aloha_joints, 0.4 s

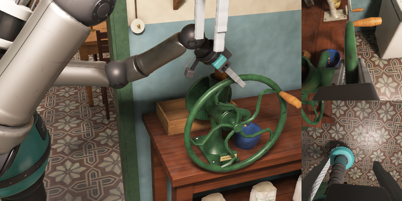R joints 143 6 -137 40 -30 111 -157, 441 -107 584, 0 0 -100, 0 -100 0, 80. L joints 70 14 -39 73 25 -85 30, 659 115 368, 71 2 -70, 0 -100 -3, 20. Torso joints 330. Camera 195 -621 743, 21 86 -46, 97 -25 -3
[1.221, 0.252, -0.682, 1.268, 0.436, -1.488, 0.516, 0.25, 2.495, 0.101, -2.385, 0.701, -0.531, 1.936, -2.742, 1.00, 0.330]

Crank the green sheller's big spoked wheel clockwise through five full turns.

[1.298, 0.192, -0.684, 1.072, 0.438, -1.380, 0.467, 0.00, 2.490, 0.101, -2.386, 0.696, -0.531, 1.938, -2.745, 1.00, 0.331]
